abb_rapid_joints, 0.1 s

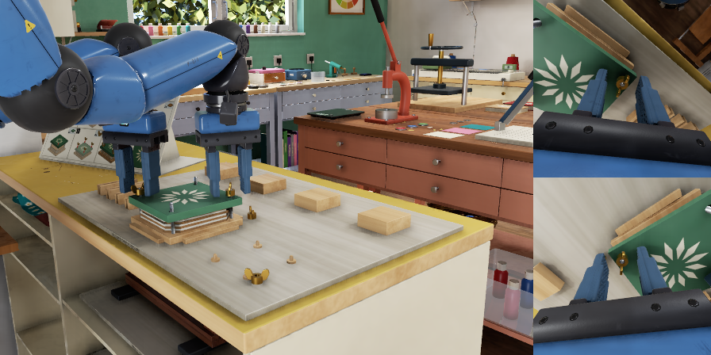R joints -19 25 78 0 -103 -50, 561 -56 925, 0 0 -100, -93 37 0, 40. L joints -24 10 100 0 -110 50, 454 53 925, 0 0 -100, -44 90 0, 40. Torso joints 762. Base. Camera 78 -758 1163, 60 76 -25, 78 -63 -2
T_ROB_R: MoveAbsJ [-18.5,25.3,77.5,-0.3,-102.7,-49.7], vmax, fine, tool0;
T_ROB_R: g_MoveTo 39.6;
T_ROB_L: MoveAbsJ [-23.6,9.6,100.3,-0.1,-110.0,49.8], vmax, fine, tool0;
T_ROB_L: g_MoveTo 39.6;
Set_torso [762.3];
Set_base [0.0,0.0,0.0];

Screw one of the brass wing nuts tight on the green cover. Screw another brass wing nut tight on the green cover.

T_ROB_R: MoveAbsJ [-18.4,25.1,77.8,-0.2,-102.7,-76.7], vmax, fine, tool0;
T_ROB_L: MoveAbsJ [-23.4,9.4,100.6,0.2,-109.7,76.8], vmax, fine, tool0;
Set_base [0.0,0.1,0.0];
